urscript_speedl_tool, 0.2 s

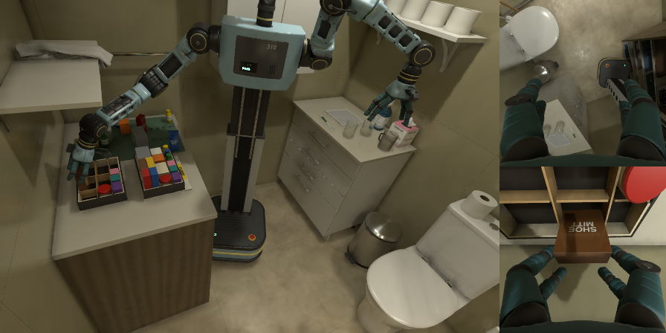R -579 753 761, -42 88 -22, 44 -1 -90, 68, tips 19 -42 131, 19 42 131, -19 31 131, -19 -33 131. L 548 404 836, 0 100 0, -100 0 0, 112, tips 19 66 131, 19 -66 131, -19 -66 131, -19 66 131. Base. Camera 863, 8 64 77, 99 -13 0

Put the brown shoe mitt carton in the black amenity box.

speedl(in_tool([0.001, 0.000, 0.002, 0.00, 0.00, 0.00]), a=5) # right
rq_move(133) # right
set_thumb([0.000, -0.028, 0.000]) # right
set_index([0.000, 0.040, 0.001]) # right
set_middle([0.000, 0.016, 0.000]) # right
set_ring([0.000, -0.016, 0.000]) # right
speedl(in_tool([0.000, 0.000, 0.000, 0.00, 0.00, 0.00]), a=5) # left
rq_move(0) # left
set_thumb([0.000, 0.000, 0.000]) # left
set_index([0.000, 0.000, 0.000]) # left
set_middle([0.000, 0.000, 0.000]) # left
set_ring([0.000, 0.000, 0.000]) # left
set_base([0.000, 0.000, 0.00])
